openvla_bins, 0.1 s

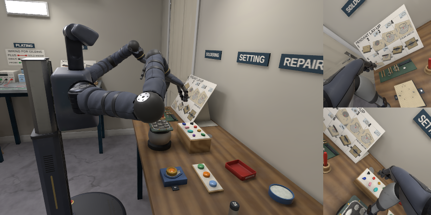R 53 -39 910, -3 95 31, 92 -9 39, 96, tips 15 -12 123, 21 106 124, 4 106 125, -13 107 122, -28 104 102. L -78 -199 1250, -3 95 31, -92 9 -39, 96, tips 15 12 123, 21 -106 124, 4 -106 125, -13 -107 122, -28 -104 102. Base. Camera 464, 3 -95 -31

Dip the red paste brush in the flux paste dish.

128 128 127 128 128 128 255 128 128 128 128 128 128 128 128 128 128 128 128 128 128 128 128 128 127 128 128 128 255 128 128 128 128 128 128 128 128 128 128 128 128 128 128 128 128 128 129
